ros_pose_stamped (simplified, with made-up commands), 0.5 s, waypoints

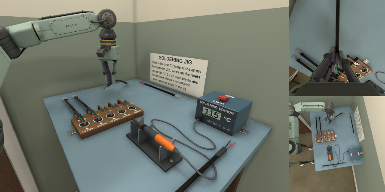R 654 243 93, -1 2 -100, 57 -82 -2, 10. Base. Camera 325 -343 283, 62 68 -38, 74 -68 0
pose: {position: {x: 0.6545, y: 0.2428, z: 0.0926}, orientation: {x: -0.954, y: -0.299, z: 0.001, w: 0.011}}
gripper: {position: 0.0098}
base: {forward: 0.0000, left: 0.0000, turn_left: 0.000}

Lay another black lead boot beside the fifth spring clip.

pose: {position: {x: 0.6445, y: 0.1830, z: 0.1003}, orientation: {x: -0.822, y: -0.570, z: 0.001, w: 0.003}}
gripper: {position: 0.0000}
base: {forward: 0.0001, left: 0.0002, turn_left: 0.000}
